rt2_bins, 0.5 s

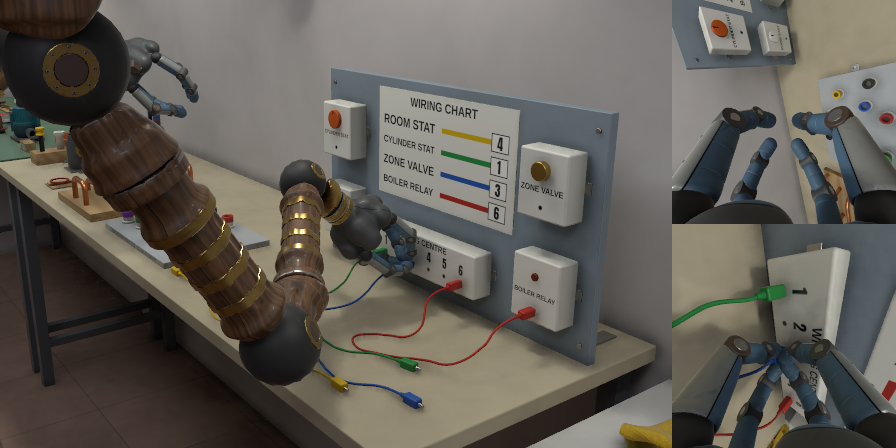R 771 37 90, 76 -8 -64, 38 -75 54, 6, tips 0 -18 177, 6 -4 170, -2 8 171, -17 5 177. L 562 552 350, 72 -23 -65, -65 -53 -54, 38, tips 0 29 179, 29 0 179, 0 -28 179, -29 0 179. Base. Camera -176 -1100 632, 54 78 -30, 82 -57 -1

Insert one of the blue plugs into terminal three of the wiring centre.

0 129 128 128 128 128 128 255 128 129 127 126 128 126 128 126 126 130 132 126 128 128 128 128 128 128 206 128 128 128 128 128 128 128 128 128 128 128 128 128 128 128
